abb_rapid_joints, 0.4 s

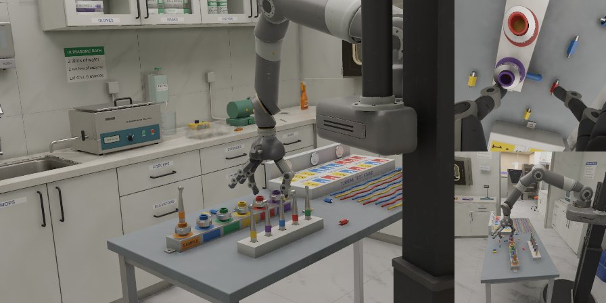R joints -21 65 -21 83 21 43 -64, 670 72 883, 0 0 -100, 78 63 0, 81, tips 0 -53 176, 30 124 157, 0 51 178, -30 124 157. Torso joints 940. Base. Camera -857 692 1338, 94 -30 -19, -31 -95 -6
MoveAbsJ [-21.2,65.4,-20.8,83.4,21.0,42.9,-64.3], vmax, fine, tool0;
g_MoveTo 81.2;
Set_thumb [0.0,-53.0,175.9];
Set_index [30.3,124.3,157.0];
Set_middle [0.0,51.5,177.9];
Set_ring [-30.3,124.4,157.1];
Set_torso [940.0];
Set_base [0.0,0.0,0.0];

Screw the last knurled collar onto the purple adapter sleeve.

MoveAbsJ [-22.4,62.9,-19.6,89.4,22.8,38.9,-63.6], vmax, fine, tool0;
g_MoveTo 85.6;
Set_thumb [0.0,-56.4,175.9];
Set_index [30.3,124.4,156.9];
Set_middle [0.0,51.8,177.9];
Set_ring [-30.3,124.3,157.3];
Set_base [-0.2,0.0,0.1];
